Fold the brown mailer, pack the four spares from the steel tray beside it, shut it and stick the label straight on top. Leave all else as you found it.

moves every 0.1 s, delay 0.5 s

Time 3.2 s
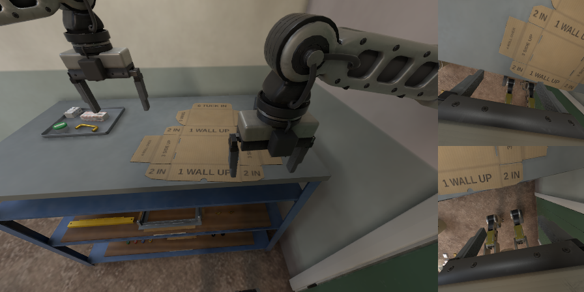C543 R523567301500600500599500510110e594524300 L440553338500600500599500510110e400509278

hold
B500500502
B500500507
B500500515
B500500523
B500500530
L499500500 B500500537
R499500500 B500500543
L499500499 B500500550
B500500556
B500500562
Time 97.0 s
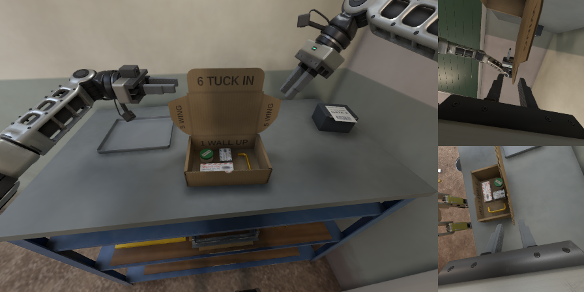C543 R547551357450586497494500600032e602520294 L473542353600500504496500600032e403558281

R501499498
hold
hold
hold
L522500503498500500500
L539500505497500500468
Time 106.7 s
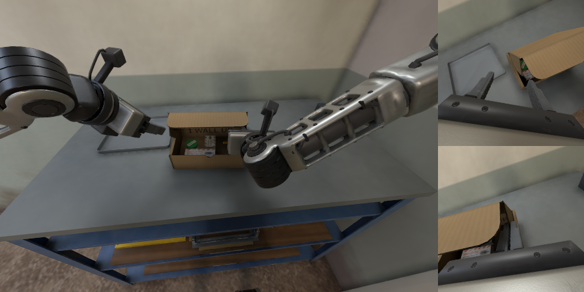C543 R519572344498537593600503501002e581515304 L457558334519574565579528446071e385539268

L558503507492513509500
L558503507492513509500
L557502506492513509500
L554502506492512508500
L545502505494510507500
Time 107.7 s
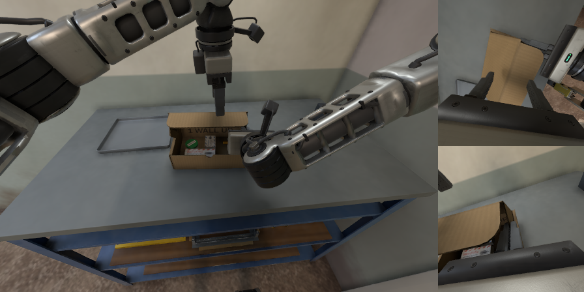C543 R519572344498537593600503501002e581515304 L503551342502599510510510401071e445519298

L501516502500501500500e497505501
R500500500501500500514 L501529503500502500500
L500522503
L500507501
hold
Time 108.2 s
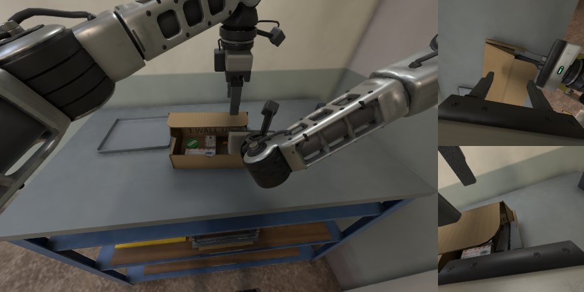C543 R519572344499537593600503500002e581515304 L509551342499600507504507400071e454518297

R500499497499500500500
R500493483494500500500
R504488471489500500500
R524491480487500500500e534487479
R541499499486500502484e558492465 L500501500
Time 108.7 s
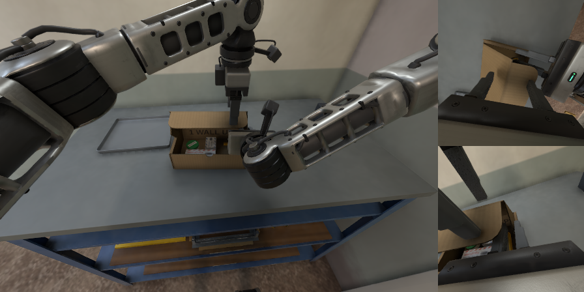C543 R519572344498536593600503501016e581515304 L509559343499600507502507400071e453522298

R535509521482496511500e569513457 L500506498
R519515536479492520500e558527460 L500511496
R509515542479491524500e537522471 L500513496
R504513541481491524500 L500513496
R501512538483492522500e505512498 L500511496
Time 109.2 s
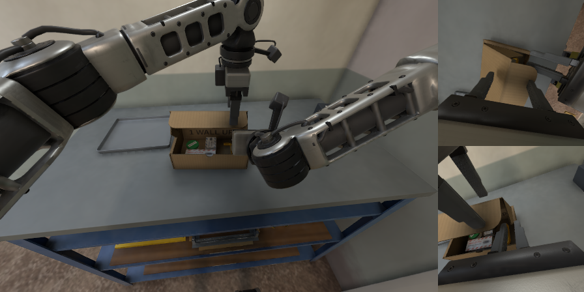C543 R523569336498548588600503500016e588511300 L510559343500600507502507400071e453522298

R502511535485493519500e498515506 L500510497
R502511533486494518500e495523511 L500510498
R499511531486494517500e490531516 L500510498
R493514530485493518500e482535522 L500510498501500500500
R486515529484492519500 L500511498
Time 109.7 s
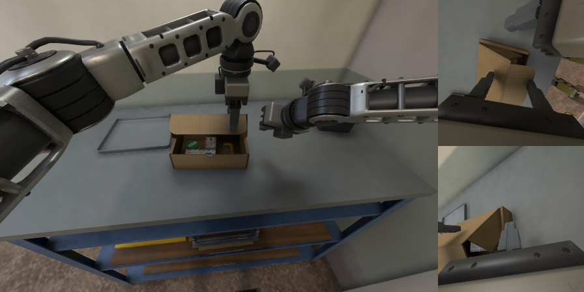C543 R534575352469571564593535506000e612519283 L509564341499600507502507400071e451525299

R478516526485493518500 L500511498503500500497
R469518520485493516500 L500511499506500500497
R463518514486494513500 L500509499509500500500
R459520504492497508500 L500507501512500500500
R460521494 L500505503514500500494
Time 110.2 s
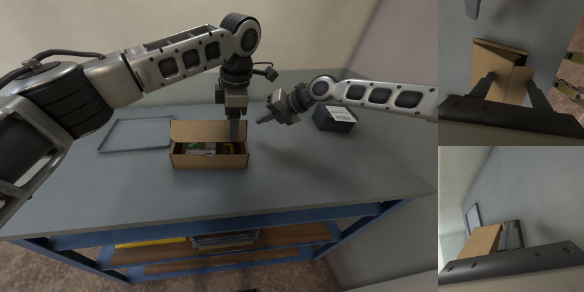C543 R533581370439570538576565501000e607532290 L509569340500600508502508400071e449527299

R475513493 L500503504515500500500
R492504498 L500503505516500500493
L500503506516500500500
L500503506516500500492
L499507503515500501493
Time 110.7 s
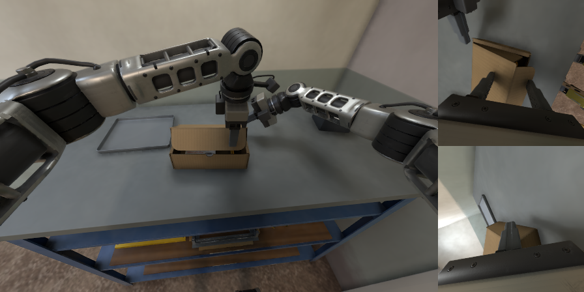C543 R516591378419557513556582490000e585547304 L510573339499598521502521402068e445529299

L499512499513500501500e498501500
L499513498510499500500
R500501500 L499509497503500500500
L499509494487500500500
R502499500 L500508490473499500512
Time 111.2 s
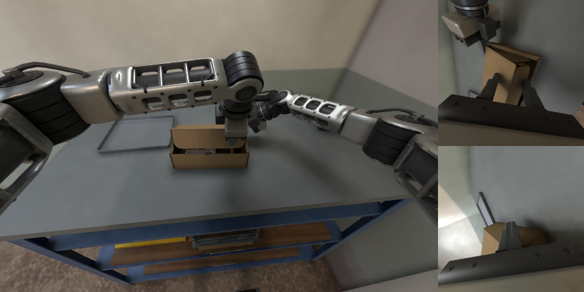C543 R510594377419557514556582490000e583549304 L510575341499588548502548412048e440530299

R512492501 L500508490469500500500
R523483503e511489499 L501508491472501499500
R529479504e513485498 L501511493477500499500
R530479502501499497528e514485496 L501513496481500500500
R535478494509494483500e523473491 L501513497487500500500
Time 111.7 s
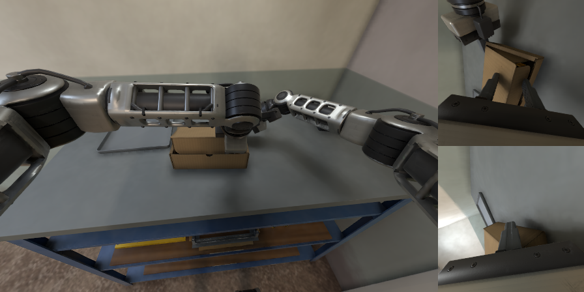C543 R510594377419557514556582490000e583549304 L509580339499584554502554416050e439531299

R540476486517489469500e530458487 L501511498493500500500
R542475482521487462500e529453482 L501506499
R543475481522487461500e525456480 L500500499499500500460
R543476482522487460500e522461477 L497485501499497499460
R544478483522487460500e519468477 L491470504498491498460
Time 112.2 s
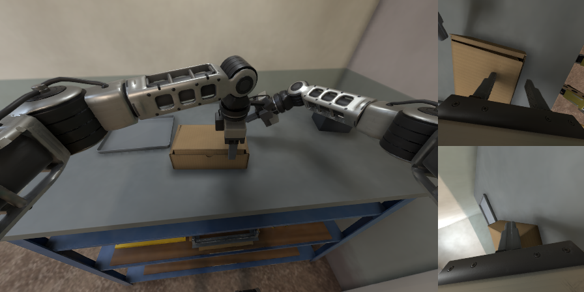C543 R521587378420559514558581491002e589544302 L509584336500599510503510401062e445535299

R547482484522487460500 L482473507497481497474
R552489485522487460500 L474487509496472496500
R559499488521488461500 L470494512495467495500
R564507491520488462500 L469495512495467495500
R566512492520488463500 L469496512495467495500e474500497
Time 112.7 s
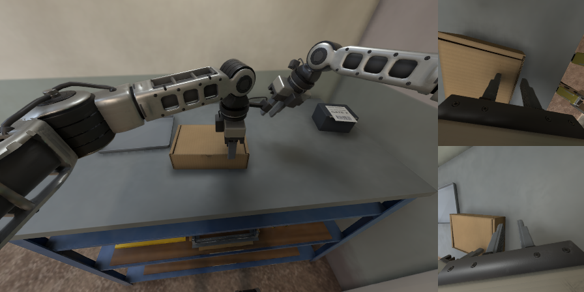C543 R543573369466589530592525530028e603522293 L509585335500600504504504400026e446536299

R565512493520488464500 L470496511495467495500
R562511493520489466500 L470495511495467495500
R559511494519489467500 L470495511495468495500
R554512498517491470500 L470496511495468495500
R548512504514492474500 L470496511495468495500
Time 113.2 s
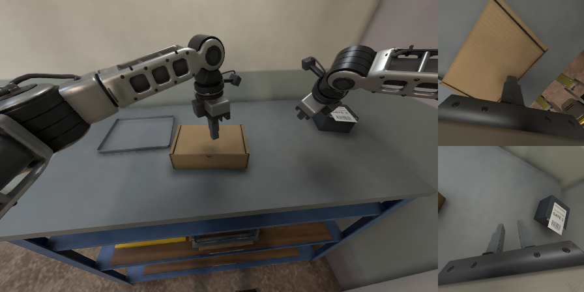C543 R573569362517575564572446544028e616519278 L496576341508600498551494414000e435534299

R532512514509495484500 L470496512495467495500
R518512520e496505513 L471496511496468496500e489502495
R506507516e496505512 L480498508497479497500e486498494
R502504506500500500500
hold
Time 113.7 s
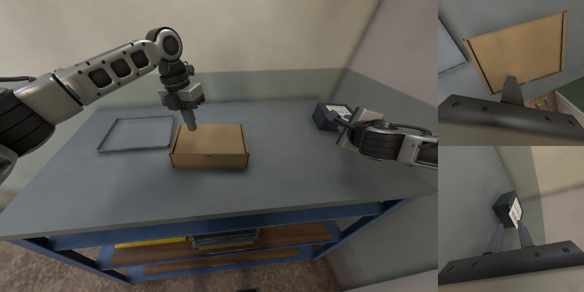C543 R605576359535531589517405526028e628533257 L479573346519598497590481460000e422535296

hold
hold
hold
R506506514
R511511527
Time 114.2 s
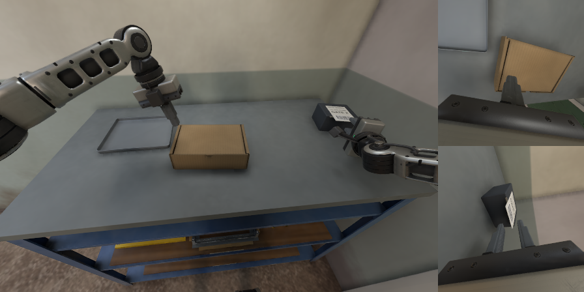C543 R615581365534519592503402519028e627536260 L468572351526597501596474503000e414536292

R511509529
R508504522500500500472
R505500512
hold
L500500500
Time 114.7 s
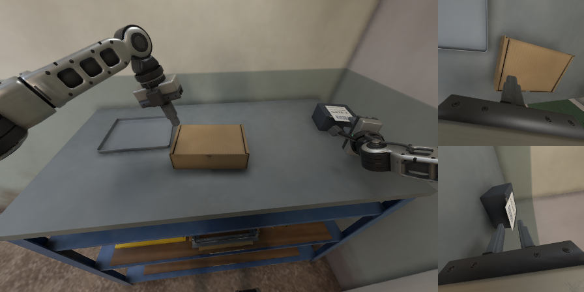C543 R616583370534518592503402519028e626536262 L468572351526597501597474502000e414536293

R501502499
R500491493498499500500
R498477485498497500500
R493463477499491500500
R485461475499485499500
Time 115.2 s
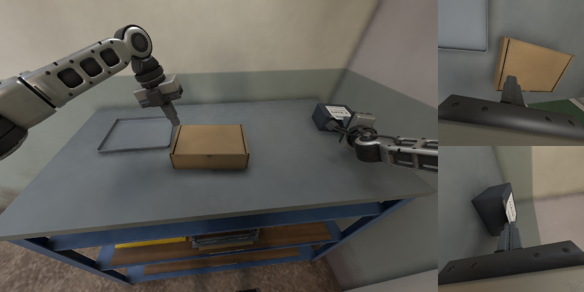C543 R619583377534517592502402518000e623537269 L468572351526597501597474502000e414536293

R465471479499479498500
R444484484498473498500
R432493489498471499500
R430496490498472499500
R429498490498472498500
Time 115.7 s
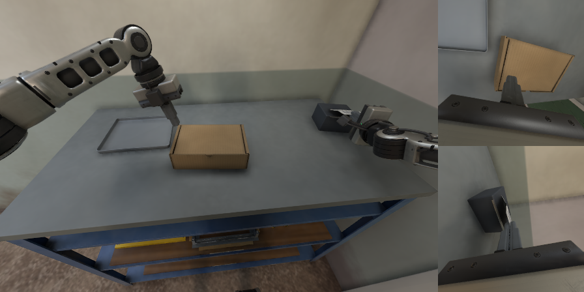C543 R617572370526519595501402520000e627535259 L468572351526597501597474502000e414536292

R429498490498472498500
R430498490498472499500
R431498491498472499500
R431497491498473499500
R432497491499473498500
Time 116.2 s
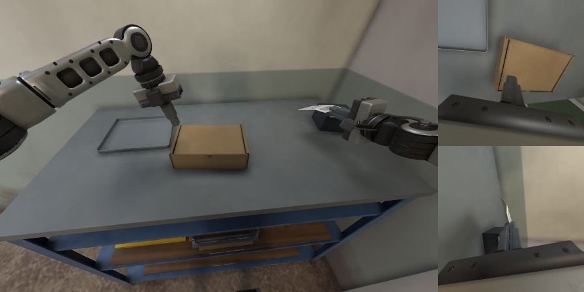C543 R586565362480523595488403520000e630535247 L468572351526597501597474502000e414536292

R433498490498473498500e481483543
R433499490498474498500e477487544
R434501491498474499500e471488546
R436502492498474499500e466491546
R441506495498476499500e462495544
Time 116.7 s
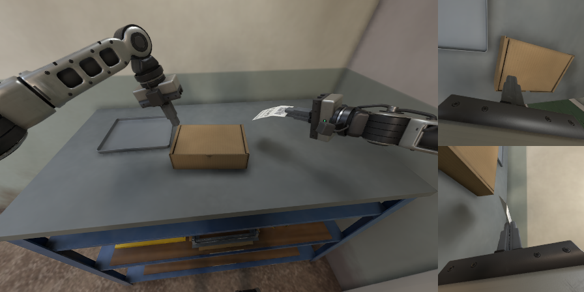C543 R548564357436527572476404514000e627531260 L468572351526597501597474502000e414535292

R449510497499480499500e463502538
R469507499499488499500
R490503500
hold
R501500500
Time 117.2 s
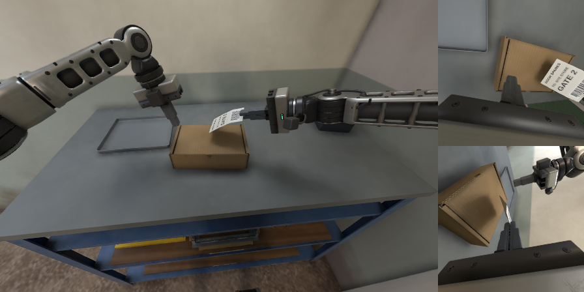C543 R513565352411531533468405503000e613524283 L468572351526597501597474502000e414536292

R500502500500501501500 L503501501500500501500
R502510500500501502500 L520506500500500508500
R504520500500502503500 L537512500500501515500
R505525500500502503500 L542521500500501518500
R504525500 L534526501500500516500
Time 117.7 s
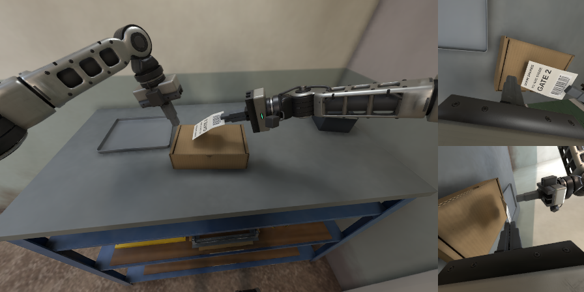C543 R502567351407532519467406500000e602524294 L468572351526597501597474502000e414536292

R503521500 L519518500500500510500
R503517500 L507508500
R502510500 L500507500
L499513500
L500513500
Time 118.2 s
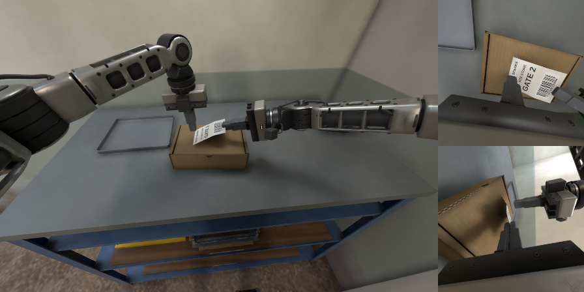C543 R503575351407529521471404501000e603531294 L482579351505600500600495501000e428534297

R500500499500500500512 L500509500
L500505500
R500500500 L500505500
hold
R503500501
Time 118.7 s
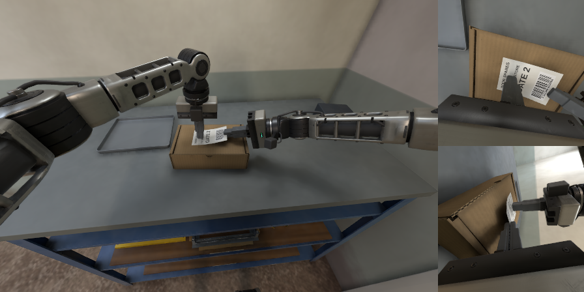C543 R505581351407529521471404501000e604537294 L485586351499600500600501501000e436536299

R514498501
R524496501
R518497500
R507499500
hold
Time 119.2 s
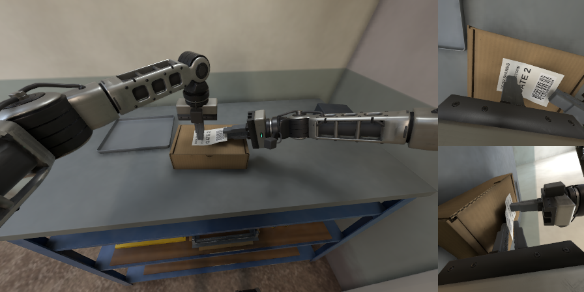C543 R505581351407529521471404500012e604537294 L485586351500600501600500501000e436537299

hold
hold
hold
R499501501
R499501502
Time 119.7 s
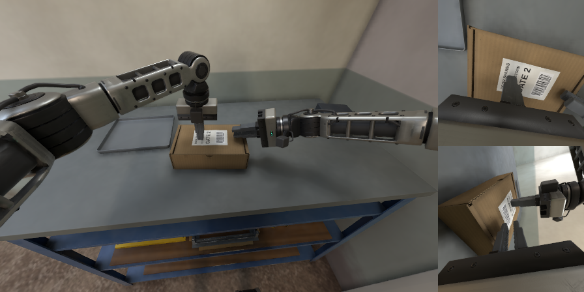C543 R512580351407529521471404500012e607535291 L485586351500600501600500501000e436537299

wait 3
R517495499 L514491500499500500528
R535489497500500500540 L528481500
R543486494500500500540 L536490500
R540486490500499500534 L532509499
R538487488e518490475 L519517500
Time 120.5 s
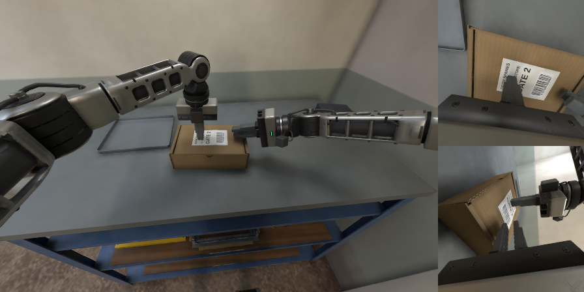C543 R511580352407529521471404500012e607535291 L485586351500600501600500501000e436537299

R538487485 L507513501
R538486484 L501506501
R535488486500500500500 L499502500500500500532
R523493492 L494486497500500500500e489491501
L485469494e478482500
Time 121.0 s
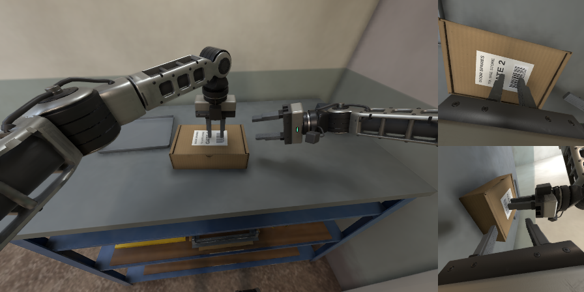C543 R529574348407529521471404500060e616532281 L499585351500600499600500501028e449535299

L470466489
L459476483
L453483481
L452484481
L452484481
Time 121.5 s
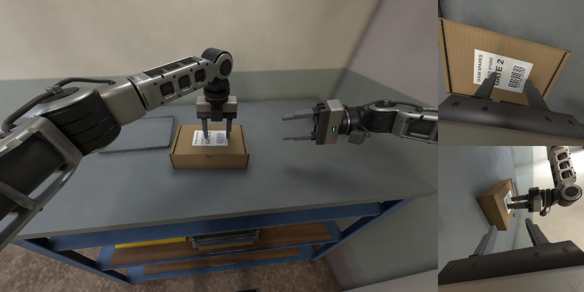C543 R546569342407529521471404500060e624530267 L498582350500600500600500501060e448535299

L452484481e453489481
L452484480e454483477
L456485481e462487478
L473491488
L490497496
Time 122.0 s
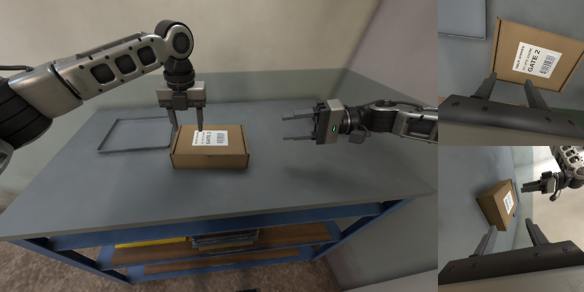C543 R546569342407529521471404500060e624530267 L476570341500600501600500501060e424531296

hold
hold
hold
hold
hold
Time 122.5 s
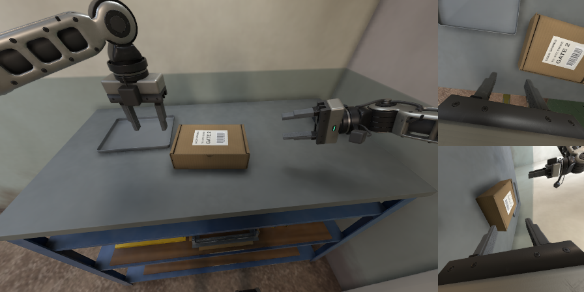C543 R546568342407529521471404500060e624530267 L456563333500600501600500501060e404526286

hold
R500499499
hold
R500500500
hold
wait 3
